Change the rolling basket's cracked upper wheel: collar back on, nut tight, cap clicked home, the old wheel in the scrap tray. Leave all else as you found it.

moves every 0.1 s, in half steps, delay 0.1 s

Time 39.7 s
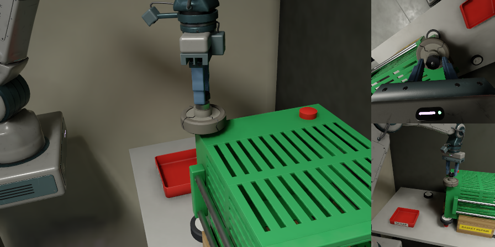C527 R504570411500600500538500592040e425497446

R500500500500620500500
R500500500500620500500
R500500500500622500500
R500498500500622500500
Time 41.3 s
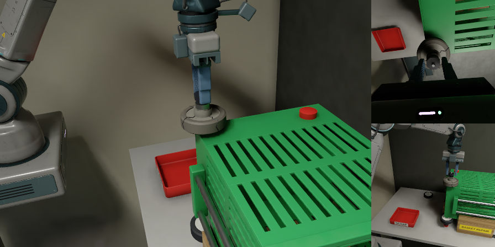C527 R504570411500600500521500402029e431501459

hold
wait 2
R500500500500458500500
R501500498500414500500
R501500498500390500500
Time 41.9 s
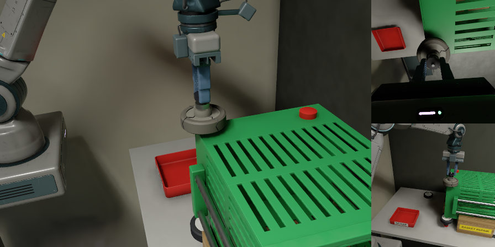C527 R504570411500600500538500408029e430500457

R501500498500390500500
R501500498502390501500
R501500498502390501500
R501500498502390501500
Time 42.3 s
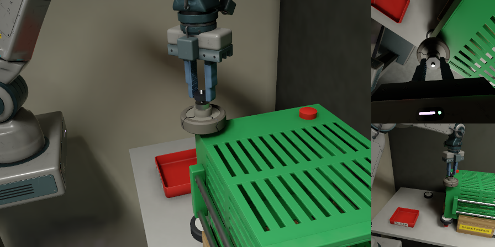C527 R504570411500600500591500459029e428499453

R501500498500390500500
R501500498500390500500
R501500498500390500500
R501500498500390500500
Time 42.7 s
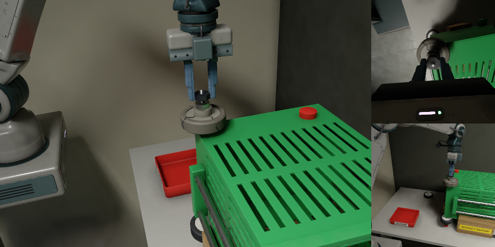C527 R504570411500600500594500533029e426498449

R501500498500390500500
R501500498500390500500
R501500498502390501500
R501500498502390501500
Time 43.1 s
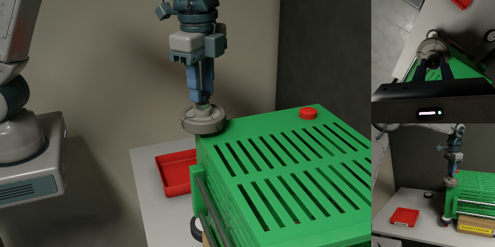C527 R504570411500600500546500589029e425497446

R501500498502390501500
R501500498502390501500
R501500498502390501500
R501500498502390501500
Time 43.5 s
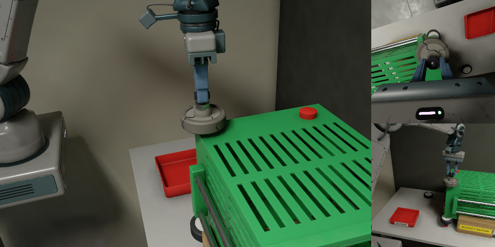C527 R504570411500600499472501596029e423497443

R501500498502390501500
R501498498502386501500
R502496501502380501500
R500496500500378500500
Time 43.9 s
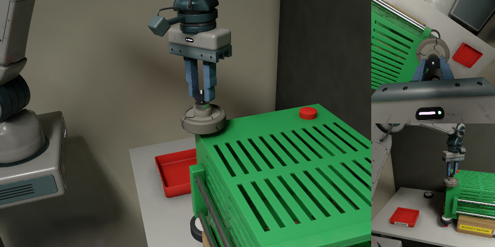C527 R504570411500600500413500549029e422497440

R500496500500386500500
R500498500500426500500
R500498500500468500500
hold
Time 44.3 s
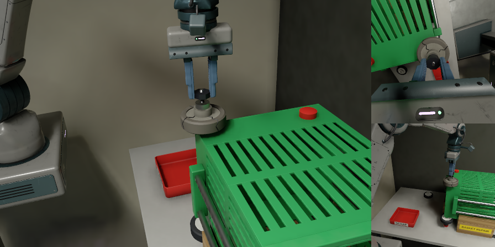C527 R504569411500600500401500488029e421497438

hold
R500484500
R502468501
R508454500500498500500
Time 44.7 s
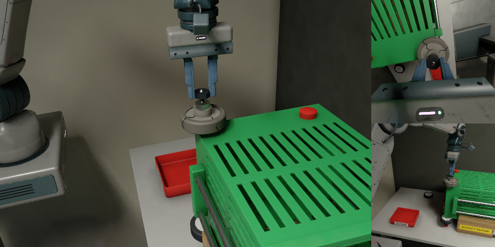C527 R504567411500600500401500487029e421496438

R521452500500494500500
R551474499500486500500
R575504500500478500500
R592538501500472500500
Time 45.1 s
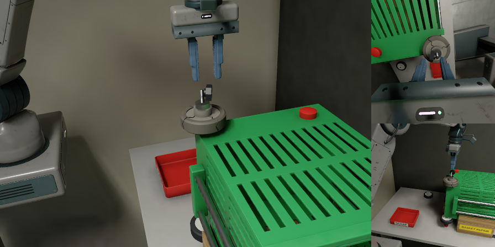C527 R510560411500600500402500480006e429501436

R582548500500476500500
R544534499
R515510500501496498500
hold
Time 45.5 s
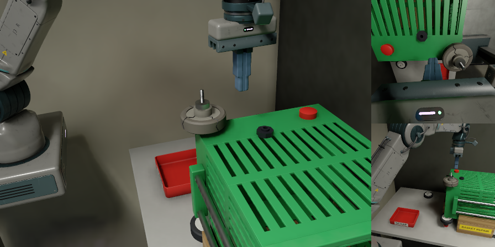C527 R524567410499600500405499468000e438509433

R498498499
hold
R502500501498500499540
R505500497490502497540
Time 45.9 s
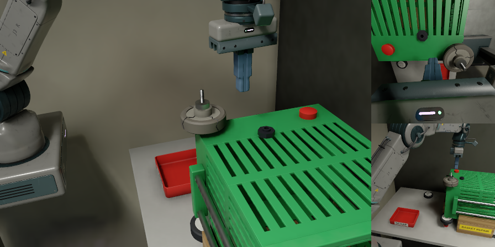C527 R523567410500600500405500468000e438509433

R509504492483502495540
R512508487473504492510
R516510482465504491500
R520510483461504490500
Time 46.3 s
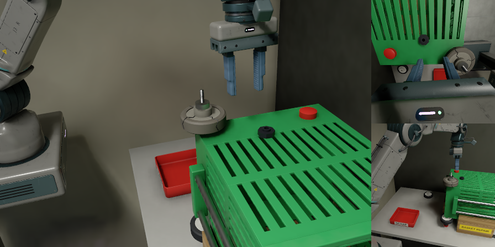C527 R525568409504599487405500469044e437507438

R520510481461504490500
R519506481462506488500
R518506483462506488500
R518508483462504488500
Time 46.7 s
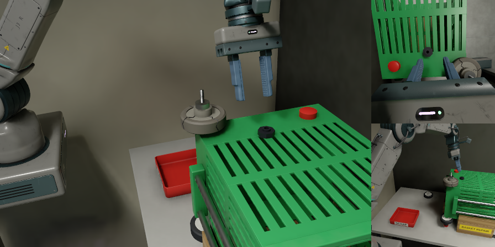C527 R529570405510592461404499473044e438506445

R518512483462504488500
R518518483462504488500
R517522486463504491500
R511526491473504494500
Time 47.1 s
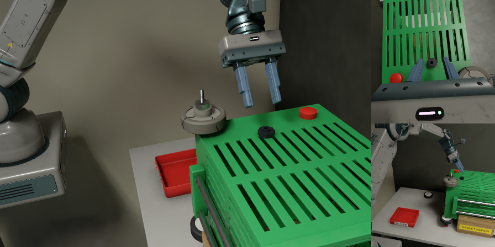C527 R533573401515577439403500476044e440507453

R506526494485502495500
R501518496
hold
hold
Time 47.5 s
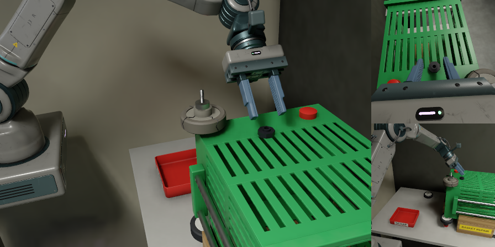C527 R534577400516571431403500477044e442509455

R500500500
R500506500500502500500
R499514502500504500500
R499524502500506500500
R499532502
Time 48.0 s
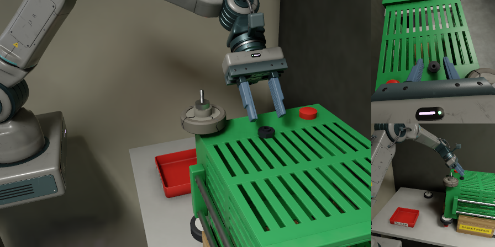C527 R534579401515571431402500479044e443510456

R499530502
R499522502
R500512500
R500506500
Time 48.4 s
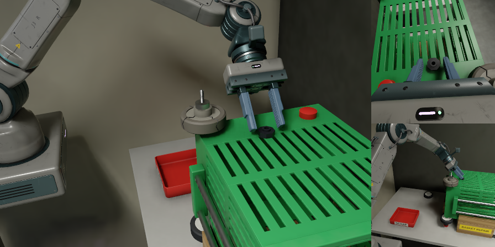C527 R534584401514571431402500480044e445511456

hold
R500500500500500500460
R500500500500500500460
R500500500500500500471
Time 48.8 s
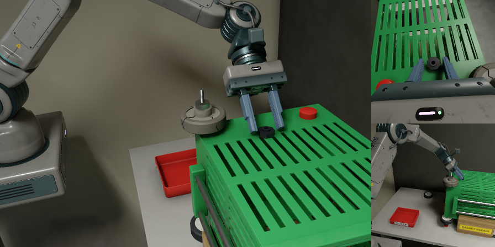C527 R534584401514571431402500480029e445511456

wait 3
R500488500502502501500
R500480500506502502500
R497476501516504501500
R497482503527506500500
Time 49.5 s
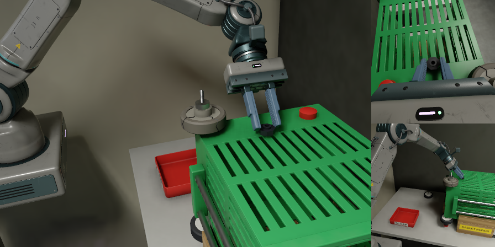C527 R534582401513572432402500481028e444511454

R496488505536508499500
R496494507540508500500
R496498507540508500500
R496498507540506500500
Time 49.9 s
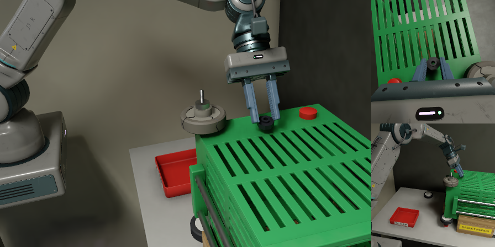C527 R533580402510587451401504487028e443510446

R498500508540506500500
R498500508540508500500
R498502508540508500500
R498502508540508500500
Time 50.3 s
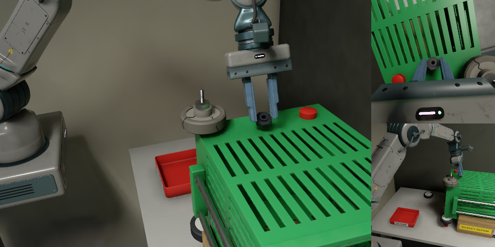C527 R533580404509597476400507494028e443512437

R495500509540508500500
R497500510540508500500
R497500510540508500500
R498500508540508500500
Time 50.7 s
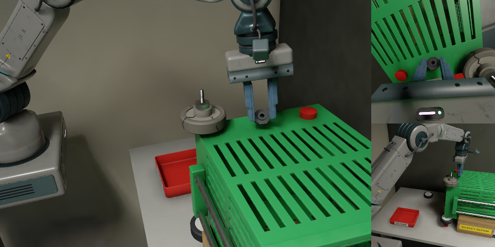C527 R532580405509600502400509501028e443515428

R498498508540508500500
R498500508540506500500
R500500508540506500500
R498500508540508500500
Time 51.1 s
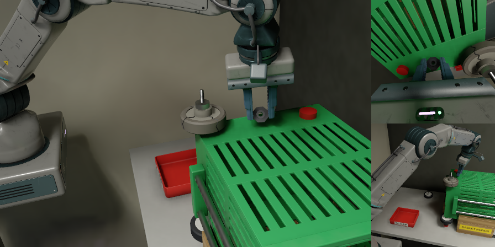C527 R532580407509595529401507508028e444520420

R498500508539508502500
R498500508540508500500
R500502508540508500500
R498504506540508500500
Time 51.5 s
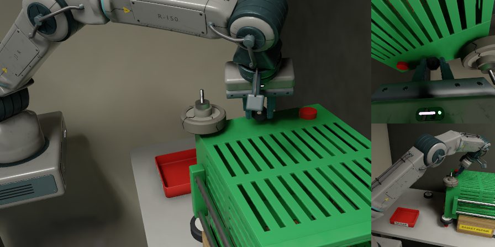C527 R531580408512584553401504515028e443526411

R498512506534506500500
R499522504525504499500
R499522504515502500500
R499520502
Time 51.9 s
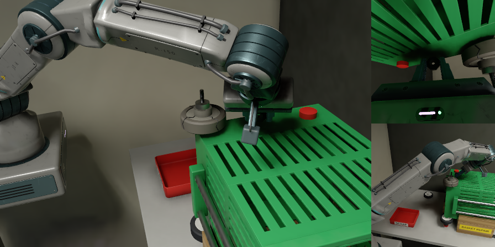C527 R531582409514571569402501519028e443531406

R500512500
hold
hold
R500504500497500501519
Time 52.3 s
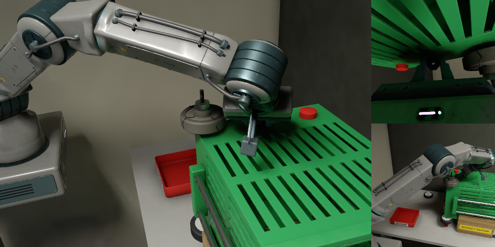C527 R531584409514570570402500520028e443532405

hold
hold
hold
R500494500498500499500
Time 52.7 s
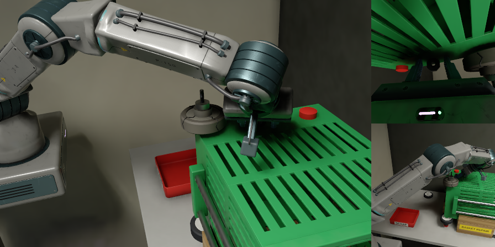C527 R531584410514571569402500520047e444531405

R500488500496500501500
R500484500484500504500
R499488502471500506500
R501494504462500507500
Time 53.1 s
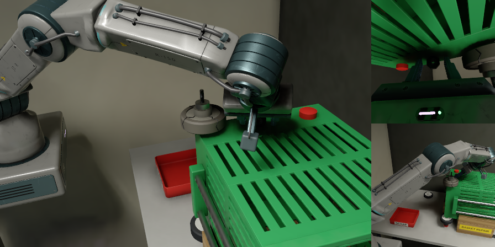C527 R531582409513575564402500520047e444528409

R499500502460500509500
R500502500460500509500
R500504500458500508500
R501502503458500508500
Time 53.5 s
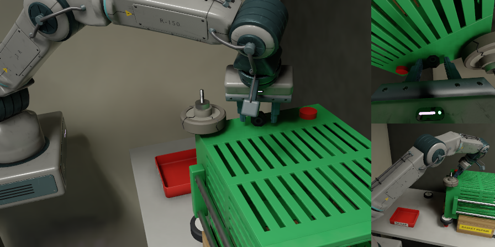C527 R531582410508591542402500520047e444522419

R499502502458500508500
R502502501458500508500
R501500498458500508500
R500500500460500509500
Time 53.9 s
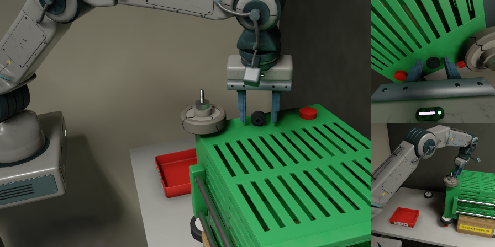C527 R531583410503599514402500520047e446518429

R500500500460500509500
R500498500458500508500
R500496500458500508500
R499496502458500508500
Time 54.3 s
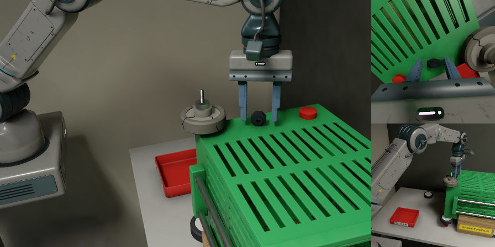C527 R531583410497599486402500520047e448516439

R500498500458500508500
R502498501457500510500
R502494501459500510500
R501492503460500509500
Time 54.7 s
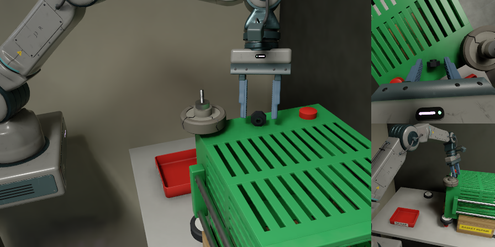C527 R531582410492590458402500520047e451518450

R499492502458500508500
R499494502462500507500
R501496502469500507500
R500496500478500504500
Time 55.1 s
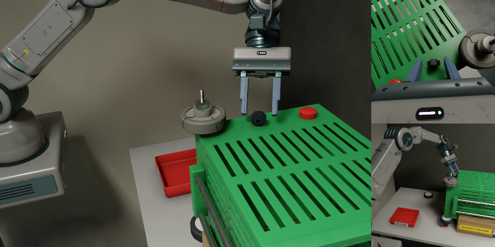C527 R532581411487576436402500520047e453521458

hold
hold
hold
hold
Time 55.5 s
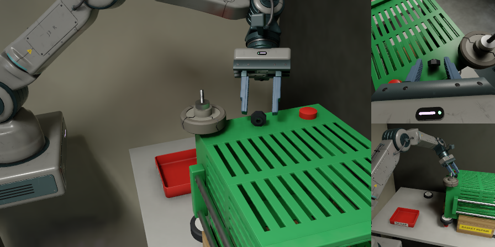C527 R532580411486571431402500520047e454522460

R499506502500500500496
R499514504
R499518504
R501516504
